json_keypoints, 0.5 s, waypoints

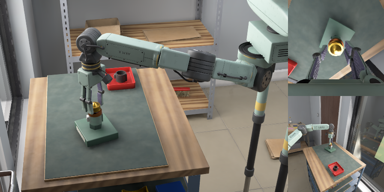R 833 30 140, 0 0 -100, 76 65 0, 52. Camera 908 1345 985, -16 -83 -53, -98 19 0
{"arm": {"points": [832.7, 29.2, 259.8, 805.6, 6.2, 139.7, 860.0, 52.8, 139.9]}}

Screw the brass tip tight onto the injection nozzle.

{"arm": {"points": [832.6, 29.1, 258.6, 810.9, 13.8, 138.5, 854.5, 45.1, 138.6]}}
